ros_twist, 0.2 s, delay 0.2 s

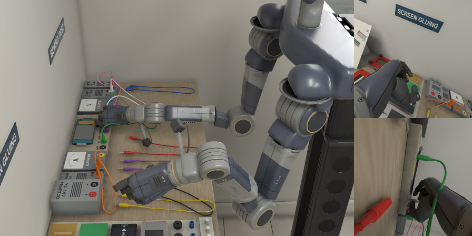R 633 -289 36, 38 -79 -47, 92 37 11, 6, tips 18 33 105, 18 64 106, 7 44 72, -10 41 64, -21 39 58. L 514 295 243, 50 -63 -59, -78 -62 0, 14, tips 17 -27 106, 17 -68 108, 6 -44 74, -10 -40 66, -21 -39 60. Base. Camera 430 1170 999, -3 -83 -55, -100 3 1

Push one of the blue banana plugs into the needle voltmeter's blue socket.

right_twist: {linear: {x: -0.004, y: 0.010, z: 0.039}, angular: {x: 0.00, y: 0.00, z: 0.00}}
right_gripper: {position: 0.010}
right_thumb: {thumb_x: -0.001, thumb_y: -0.050, thumb_z: 0.023}
right_index: {index_x: -0.009, index_y: 0.042, index_z: 0.023}
right_middle: {middle_x: 0.000, middle_y: -0.001, middle_z: 0.017}
right_ring: {ring_x: 0.000, ring_y: 0.003, ring_z: 0.015}
right_little: {little_x: -0.002, little_y: 0.002, little_z: 0.012}
left_twist: {linear: {x: 0.000, y: 0.000, z: 0.000}, angular: {x: 0.00, y: 0.00, z: 0.00}}
left_gripper: {position: 0.014}
left_thumb: {thumb_x: 0.000, thumb_y: 0.000, thumb_z: 0.000}
left_index: {index_x: 0.000, index_y: 0.000, index_z: 0.000}
left_middle: {middle_x: 0.000, middle_y: 0.000, middle_z: 0.000}
left_ring: {ring_x: 0.000, ring_y: 0.000, ring_z: 0.000}
left_little: {little_x: 0.000, little_y: 0.000, little_z: 0.000}
cmd_vel: {linear: {x: 0.000, y: 0.000}, angular: {z: 0.00}}
